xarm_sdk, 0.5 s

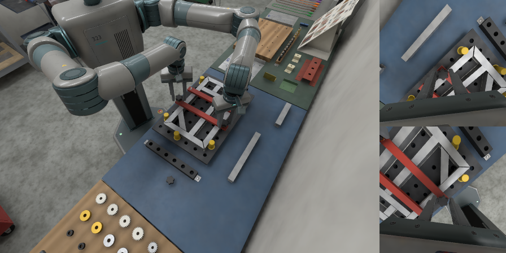R 416 132 107, 0 0 -100, -57 -82 0, 42. L 654 207 106, -1 0 -100, -33 -95 0, 42. Base. Camera 913 -157 755, -44 30 -85, 60 80 -2
right.set_servo_cartesian([416.4, 131.6, 106.7, 179.8, -0.1, -34.5])
right.set_gripper_position(280)
left.set_servo_cartesian([654.5, 207.3, 106.2, 179.9, 0.3, -19.0])
left.set_gripper_position(280)
base.move(0.0, 0.0, 0.0)

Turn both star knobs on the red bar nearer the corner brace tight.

right.set_servo_cartesian([416.4, 132.3, 103.3, 180.1, 0.2, 29.5])
left.set_servo_cartesian([653.8, 206.9, 103.7, 179.9, 0.4, 45.0])
